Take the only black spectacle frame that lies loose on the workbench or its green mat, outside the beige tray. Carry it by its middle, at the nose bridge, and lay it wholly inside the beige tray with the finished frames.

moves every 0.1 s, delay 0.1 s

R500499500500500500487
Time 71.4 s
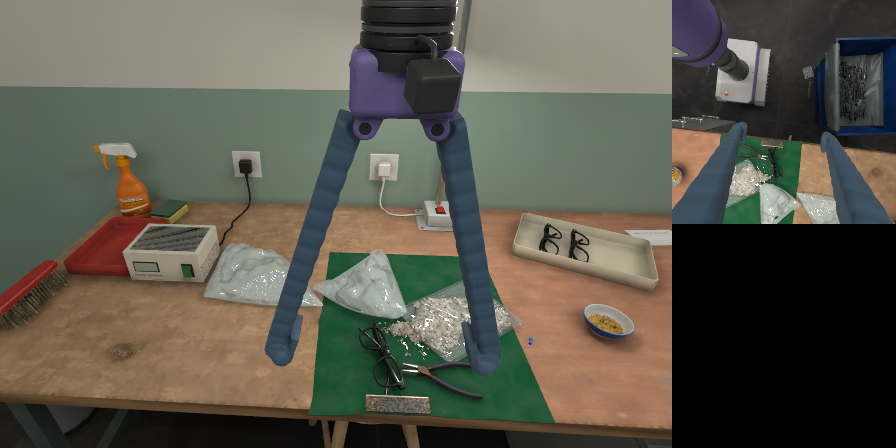C531 R512590327499600500400499505190e568403281

R501502504
R502506512500499500467
R504510523502497500500
R505515533504494500460
R506518539505492501470
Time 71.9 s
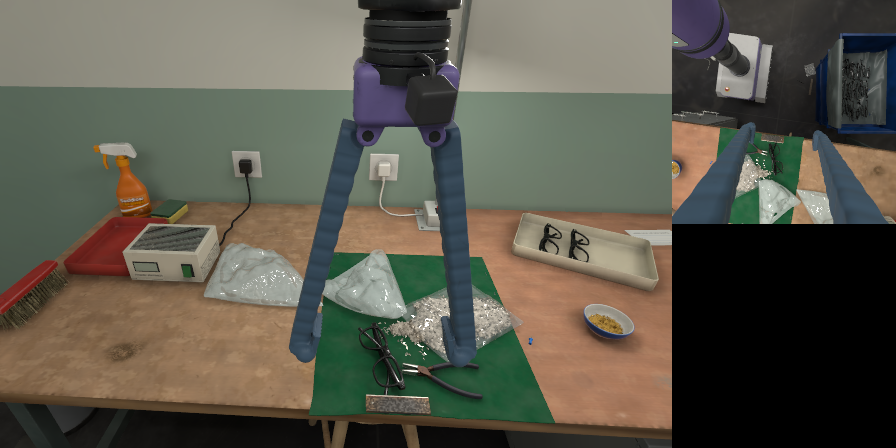C531 R513593334499600502400499502145e567405285

R506520542505491501460
R507521542506490500470
R507522541507490500476
R506525538507491501500
R506528536507491501500
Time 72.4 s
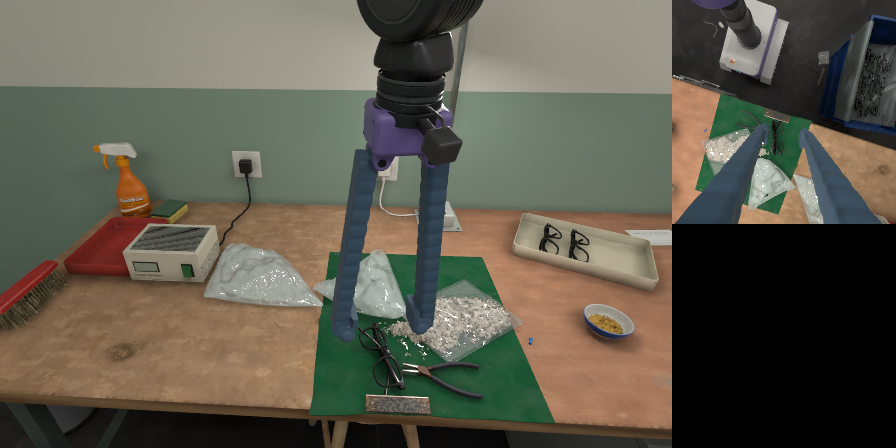C531 R516606357497600509401499484080e564413299

R504532531507491500500
R503534522506493500500
R503529513505495500500
R502522506
R500512502
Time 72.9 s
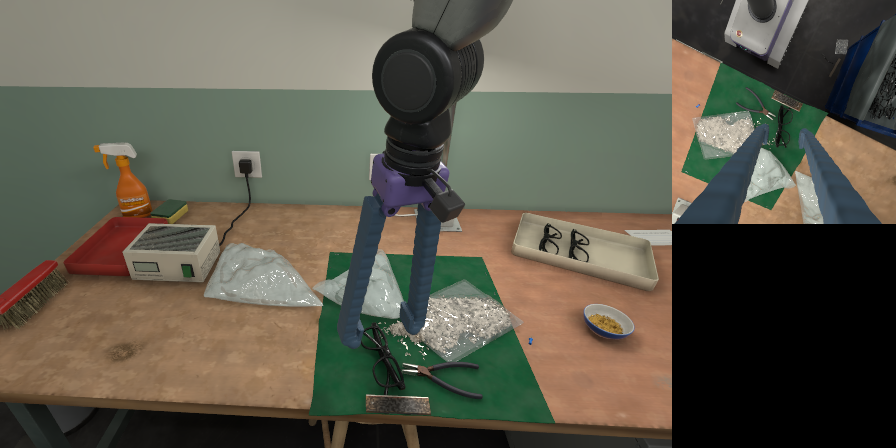C531 R518623370495599516404500471080e559424312

hold
hold
hold
hold
hold
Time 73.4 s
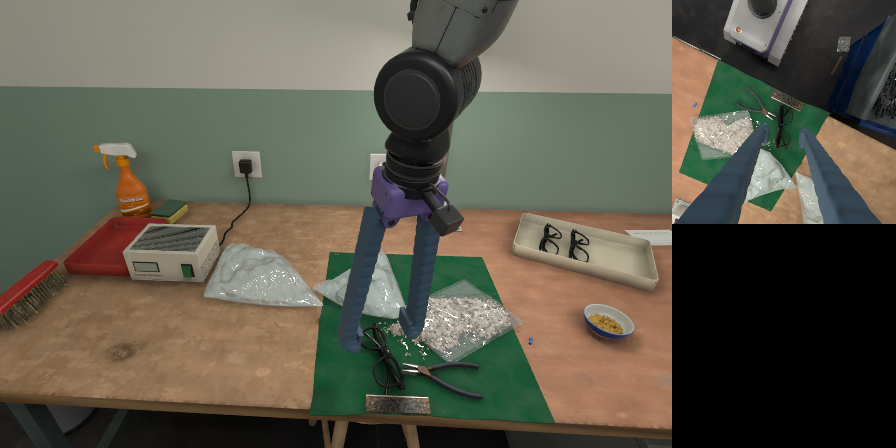C531 R518626370495598517404500471080e557427313

hold
R500497499
hold
hold
hold
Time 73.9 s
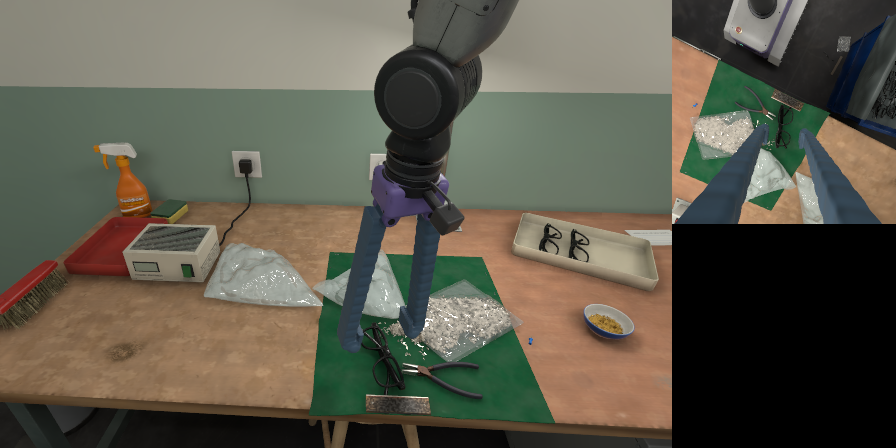C531 R518625370495598517404500471080e557426313

R501508499500500500480
R502517499500500500476
R501524499
R501526499
R500521500
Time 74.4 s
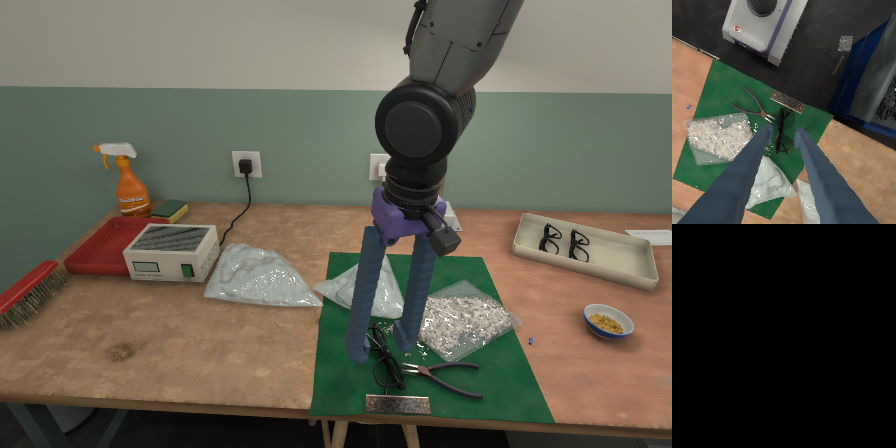C531 R518634370495598517404500471056e554431317

R499514500
R500506499
R500502499
hold
hold
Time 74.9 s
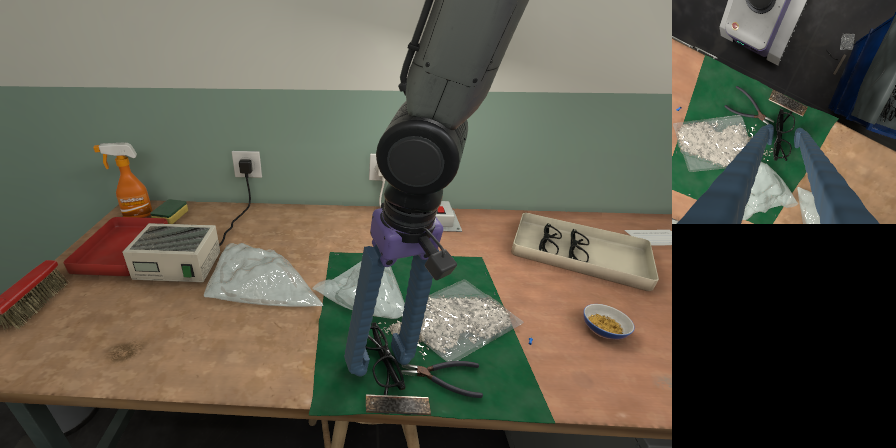C531 R518640370495598517404500471056e551436320

hold
R500498500500500500460
R500499500500500500460
R500499500500500500460
R500499500500500500490
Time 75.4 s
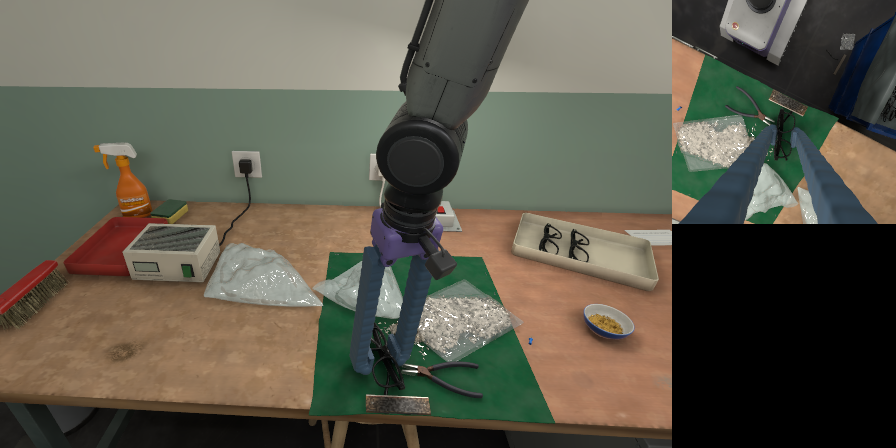C531 R518640370495598517404500471037e551437320

R500498499500501500490
R500498499500501500490
hold
hold
hold
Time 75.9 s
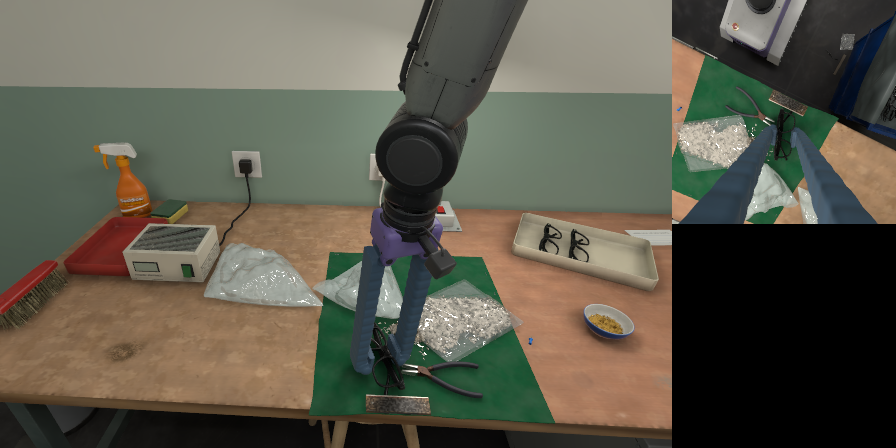C531 R518640370495598517404500471036e551437320

hold
R499498507
R498496515
R498494522501500501500
R497491529
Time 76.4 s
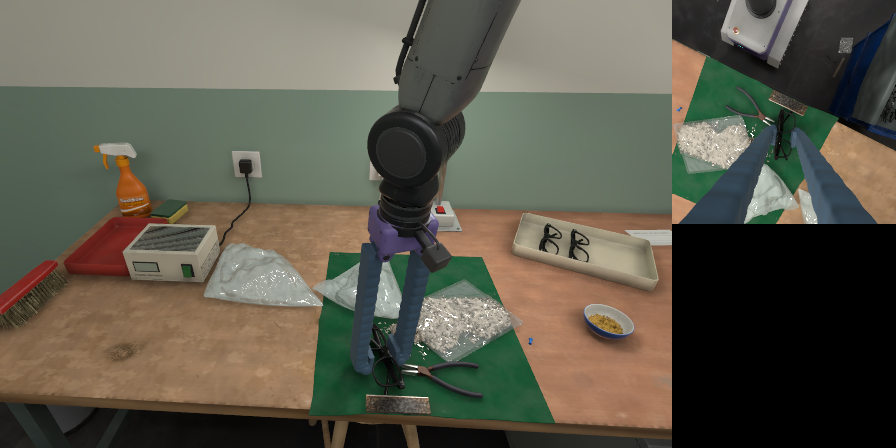C531 R519640371497599514404501472037e552438321

R501485519
R500477510
R509464506
R519460508
R531469513500502499500
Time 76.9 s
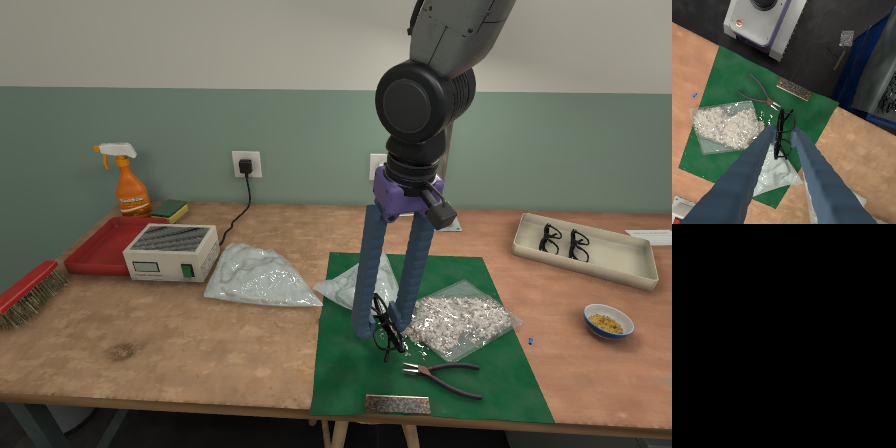C531 R520627381494598518404500471037e558432320

R541480518499504499500
R546490519498506499500
R548496520498507499500
R548498520499508498500
R548498520499509498500
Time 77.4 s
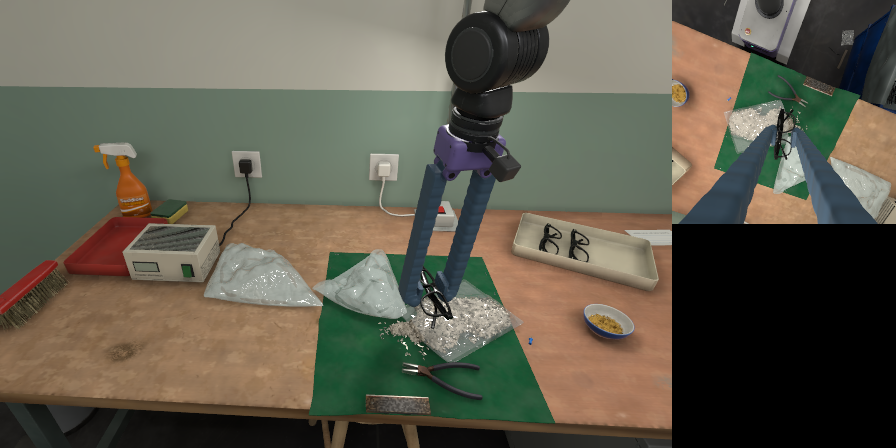C531 R544620391496599515402499481037e575425324

R548498520499509498500
R548499520498509498500
R548499520498508498500
R548498519499508498500
R548498519499509498500
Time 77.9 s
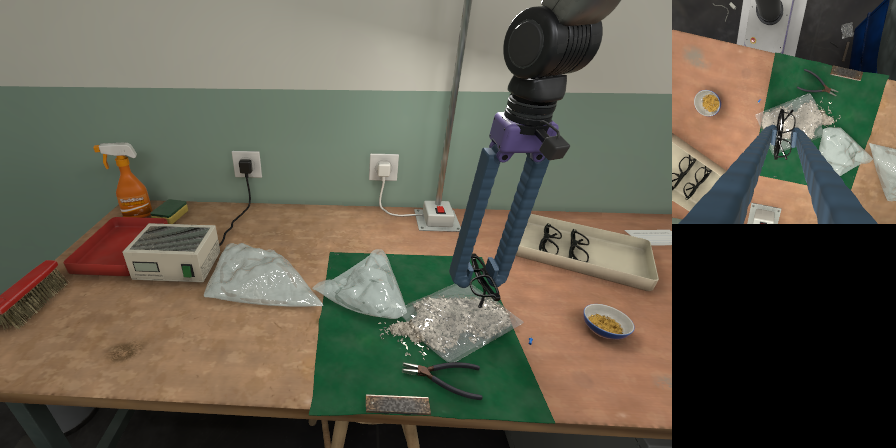C531 R570620403499599511400499497037e590426332

R548498520499509497500
R548499520499509497500
R547499520499509498500
R548498520499508498500
R548498520499508498500
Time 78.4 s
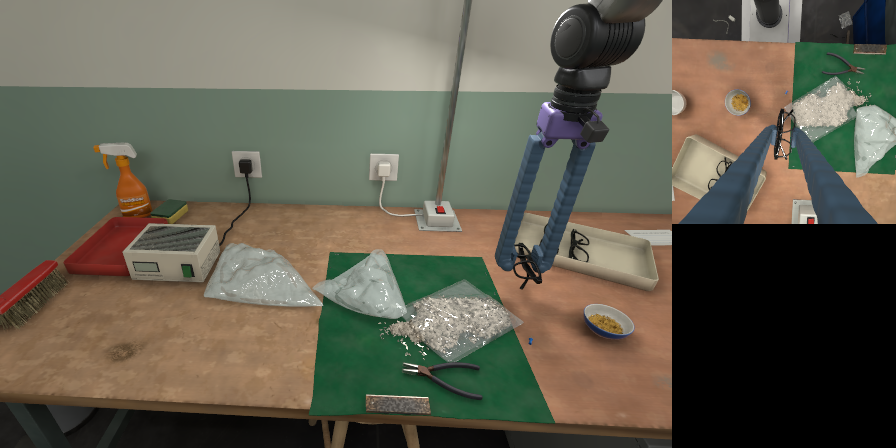C531 R597620415502600507401501514037e605430340

R547499519499509498500
R548498519499509498500
R548498520499508498500
R548499520499508498500
R548498520499509498500
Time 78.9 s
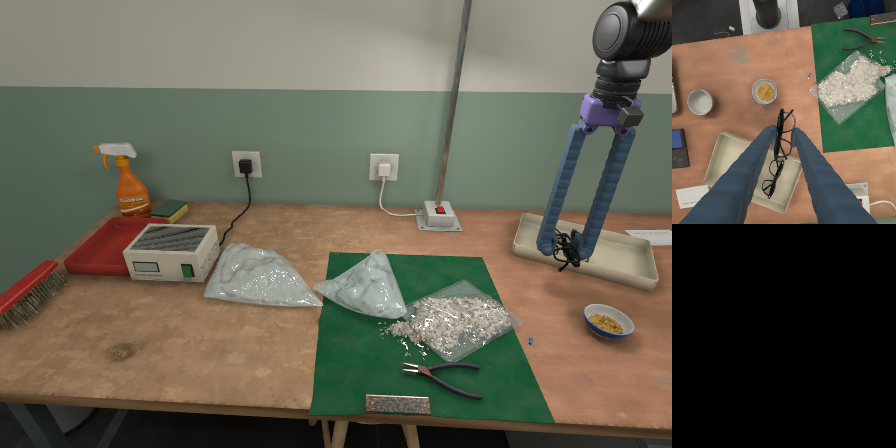C531 R624620427504600502405503530037e620437347

R548498520499509498500
R548498520499508498500
R548499520499508498500
R547500519500507498500
R546502520500506498500
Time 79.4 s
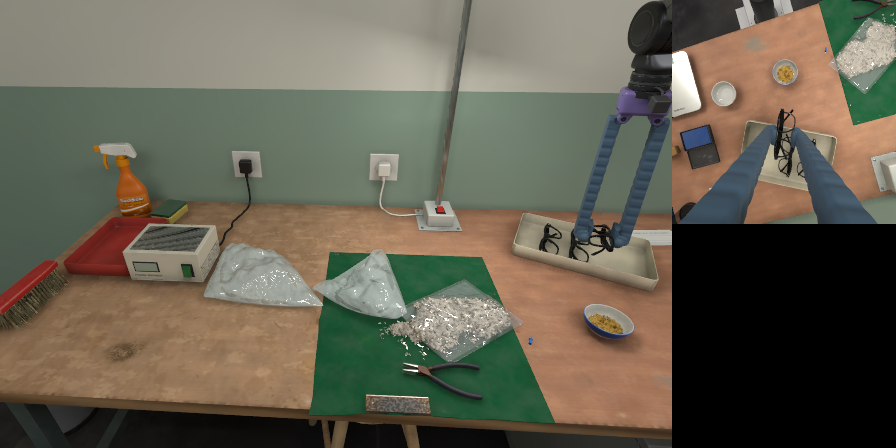C531 R650620439505600497411505545036e635448355

R544507518500504498500
R539513516501502498500
R525516510
R512515504
R503508501501500499500
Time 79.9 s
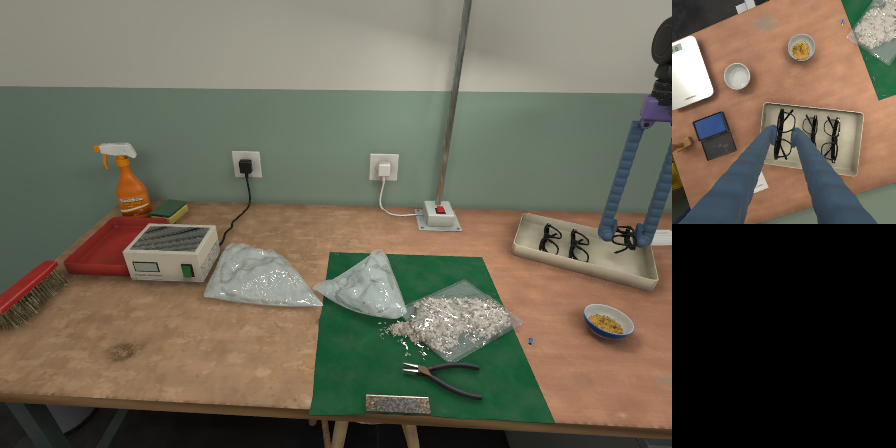C531 R670627447505600496413507549036e648463361

R500501500
hold
hold
R502507502500499500500
R505515503
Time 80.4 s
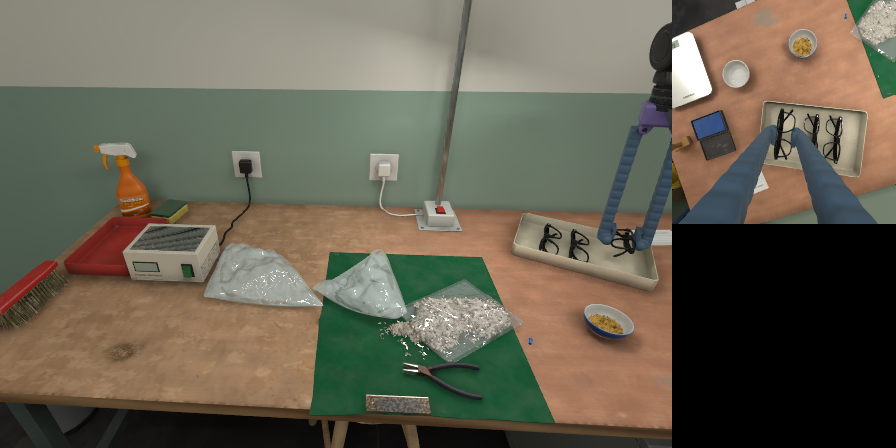C531 R670629448506600497413507549036e648464362

R504521502500499500500
R501519501
R500514499
R500510499
R500504499501500500500
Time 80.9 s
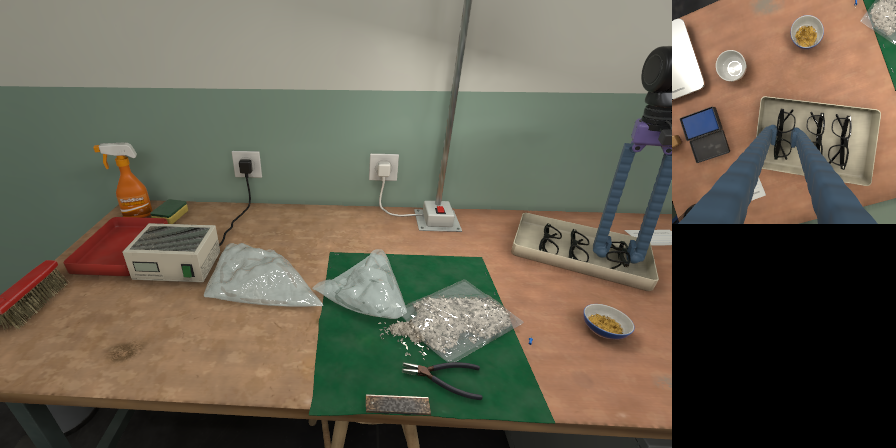C531 R671640449506600496413507548036e649472365

hold
hold
hold
R499498499500500500511
hold
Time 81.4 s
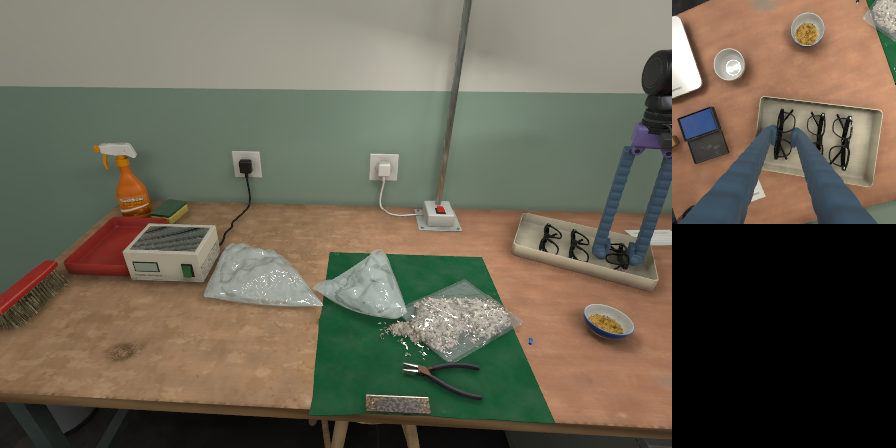C531 R671640449506600497413507548036e649472365

R500498499
hold
R500497499
R500490499
R500480499
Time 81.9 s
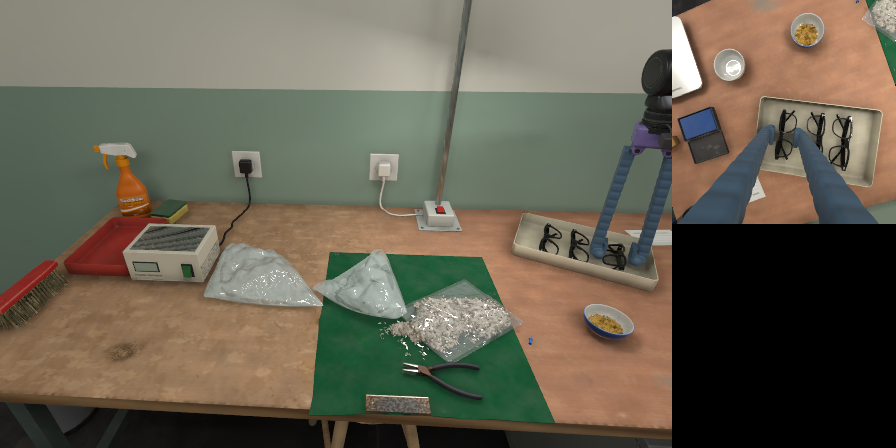C531 R671640449506600497413507548048e649472365

R500469499
R499461498500500500526
R498457492
R497456484499500500540
R495460478499500500526
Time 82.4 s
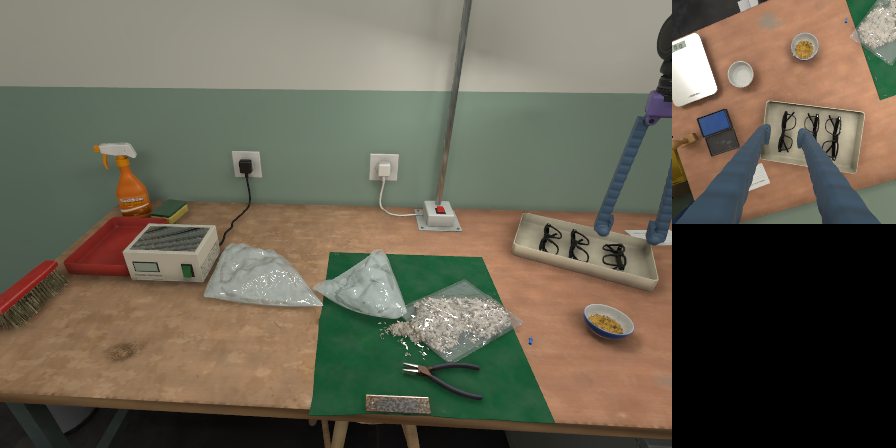C531 R671621447506600498413507548083e648460360

R494467476499500500510
R495476480
R497484486
R499493493
hold
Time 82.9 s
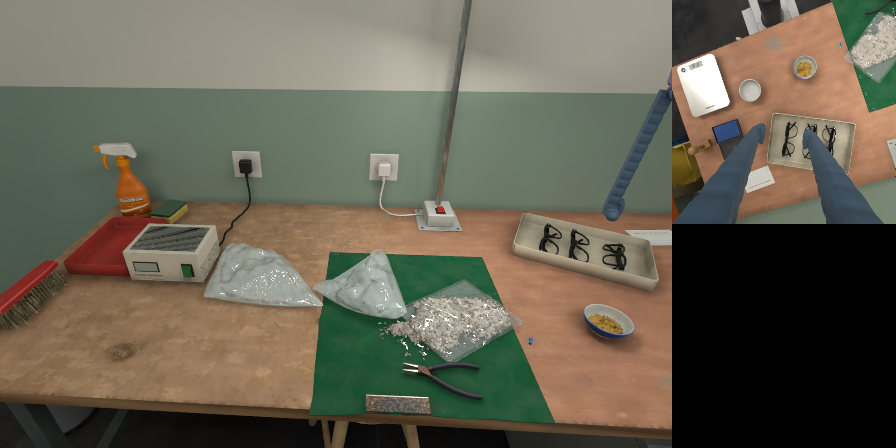C531 R669608437507600498413507548099e646444350

R500498499
hold
hold
hold
hold
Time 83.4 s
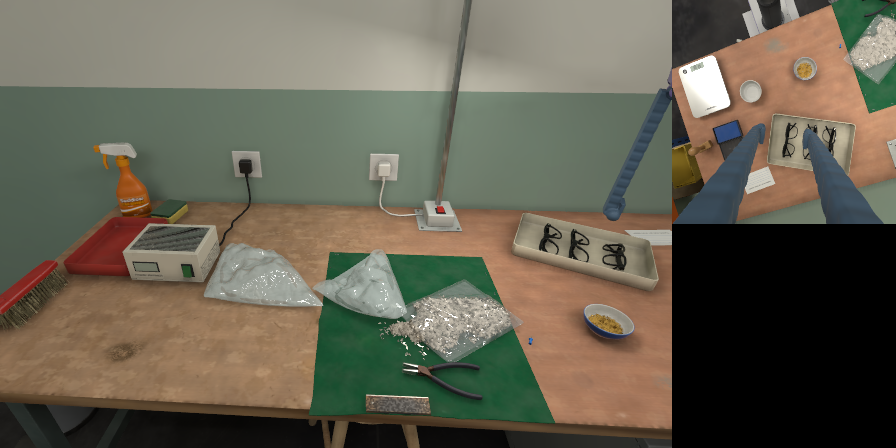C531 R669608437506600497413507548099e646444350

hold
hold
hold
hold
hold
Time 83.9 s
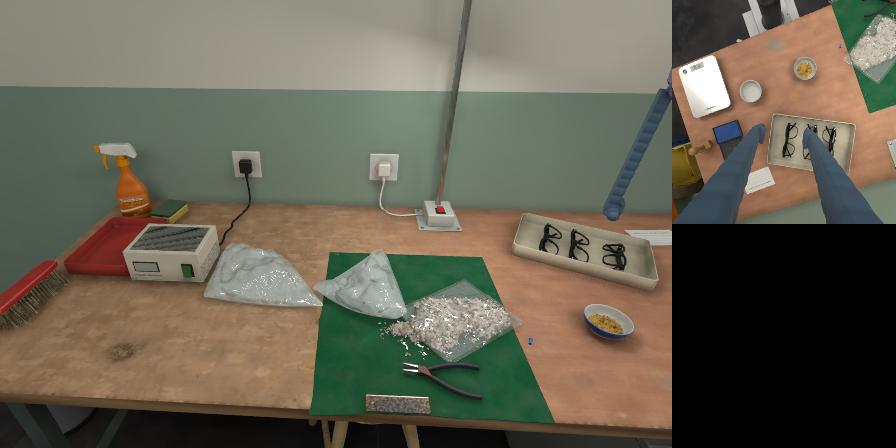C531 R669608437506600497413507548099e646444350

done
